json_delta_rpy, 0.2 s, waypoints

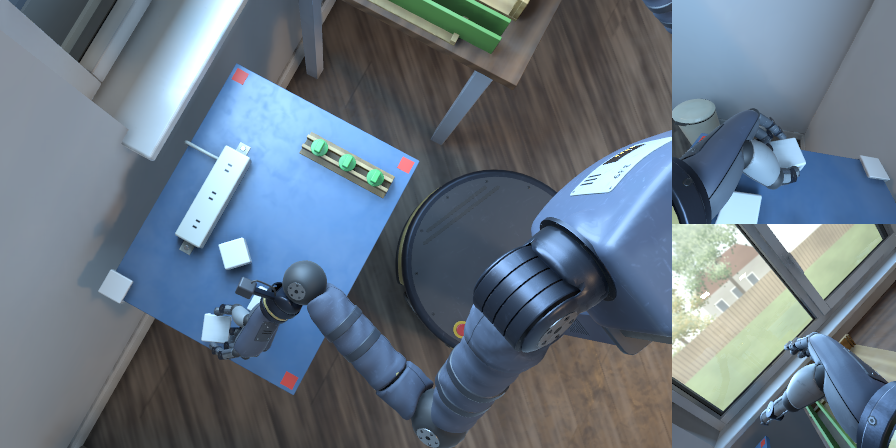R 526 -138 328, 45 89 -10, 89 -44 13, 96, tips 15 -12 123, 21 106 124, 4 106 125, -13 107 122, -28 104 102. L 291 623 68, 51 53 -68, 72 -69 0, 30, tips 15 -15 124, 15 -75 125, 6 -44 63, -10 -41 57, -22 -41 51. Base. Camera 228 411 1210, 8 -7 -99, -60 -80 1

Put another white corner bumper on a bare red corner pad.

{"right": {"position": {"x": 0.2, "y": 0.1, "z": 0.0}}, "left": {"position": {"x": -22.3, "y": -6.1, "z": -0.1}, "rotation": {"roll": 0.0, "pitch": 0.0, "yaw": 9.5}, "grip": 0.16, "thumb": {"thumb_x": 0.5, "thumb_y": -12.1, "thumb_z": -2.0}, "index": {"index_x": 1.4, "index_y": 12.5, "index_z": -1.9}, "middle": {"middle_x": 0.0, "middle_y": -0.4, "middle_z": -0.2}, "ring": {"ring_x": -0.5, "ring_y": -1.3, "ring_z": -1.0}, "little": {"little_x": 0.5, "little_y": 0.5, "little_z": 0.5}}}
